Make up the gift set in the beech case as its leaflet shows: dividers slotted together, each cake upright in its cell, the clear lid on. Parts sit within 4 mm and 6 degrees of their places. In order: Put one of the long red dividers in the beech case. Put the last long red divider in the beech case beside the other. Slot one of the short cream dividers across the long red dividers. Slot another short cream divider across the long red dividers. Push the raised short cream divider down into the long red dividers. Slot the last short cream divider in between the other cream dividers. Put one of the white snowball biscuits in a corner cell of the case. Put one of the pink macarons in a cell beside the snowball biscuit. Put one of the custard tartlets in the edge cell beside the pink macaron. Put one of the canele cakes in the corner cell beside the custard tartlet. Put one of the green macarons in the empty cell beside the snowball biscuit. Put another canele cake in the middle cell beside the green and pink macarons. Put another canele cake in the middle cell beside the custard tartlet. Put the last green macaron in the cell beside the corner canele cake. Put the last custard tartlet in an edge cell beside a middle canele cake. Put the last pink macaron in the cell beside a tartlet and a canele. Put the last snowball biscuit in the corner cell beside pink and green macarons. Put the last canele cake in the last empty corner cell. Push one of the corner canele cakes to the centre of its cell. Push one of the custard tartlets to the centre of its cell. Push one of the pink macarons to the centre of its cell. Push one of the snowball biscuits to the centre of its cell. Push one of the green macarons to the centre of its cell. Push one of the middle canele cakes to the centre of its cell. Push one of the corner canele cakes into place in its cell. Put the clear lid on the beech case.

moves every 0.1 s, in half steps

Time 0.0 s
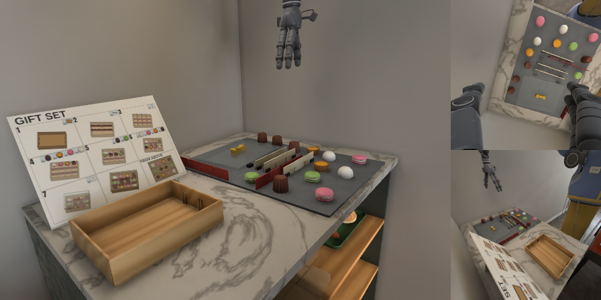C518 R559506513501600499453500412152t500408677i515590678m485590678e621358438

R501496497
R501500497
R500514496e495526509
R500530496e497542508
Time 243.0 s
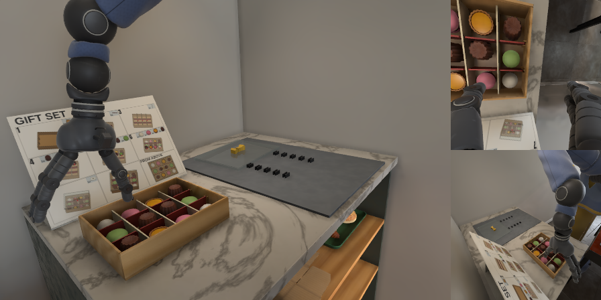C518 R423567382485598485432479430152t500409677i515591678m485590679e522418419

hold
hold
R492496488
R480494474502500499500
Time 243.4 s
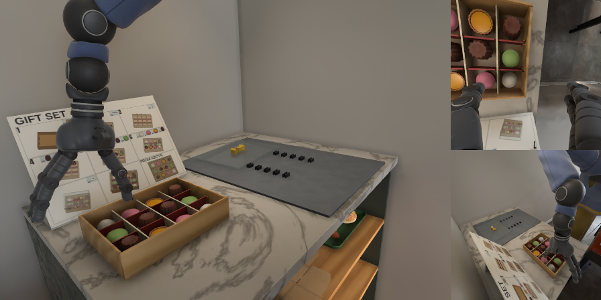C518 R422567382485598485432479430152t500408676i515591678m485590679e522419420

R464494460
R452496452501500497500
R460510460501500497500
R476524474502500499500
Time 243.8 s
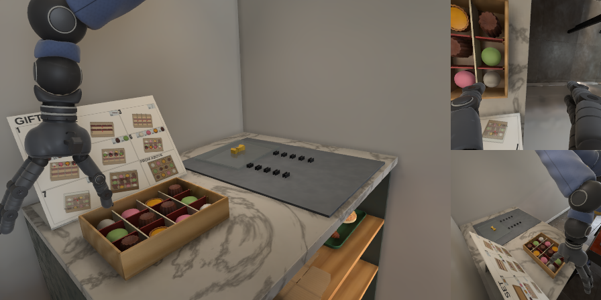C518 R413567373487598486432481429152t500408676i515591678m485590679e513428421

R491530487e476536505
R500530496e484526504
R504522498e494522505
R504514498
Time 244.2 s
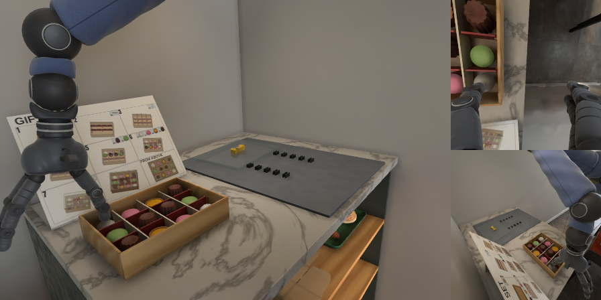C518 R412574372487598486432481429152t500408676i515591678m485590679e510433422

hold
hold
hold
R500500496
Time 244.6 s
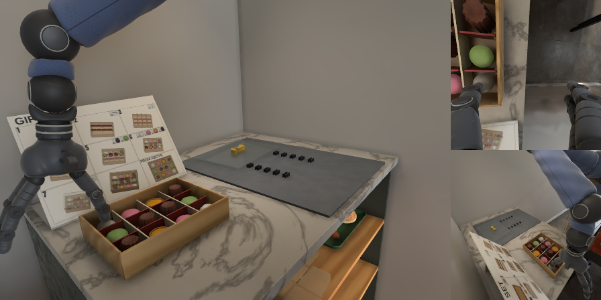C518 R412574372488598487432482429152t500407676i515591678m485590679e509433422

R499498494
R499498494
R500498491t500502501
R500498491t500503502
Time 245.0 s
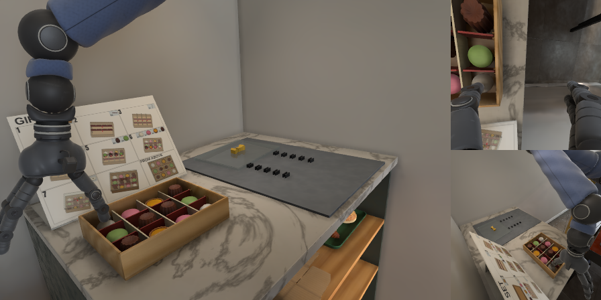C518 R411574371488598487432482429152t500406676i515591678m485590679e508434422

R498498492
Rt500504502
R500498496
R503484496t500504502
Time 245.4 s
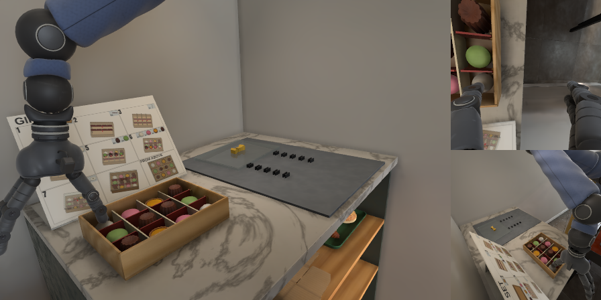C518 R411574371488598487432482429152t500407677i515591678m485590679e508434421

R503468496t500504501
R503458496497500504500t500501500
R502460499t500499499
R502474499t500497499
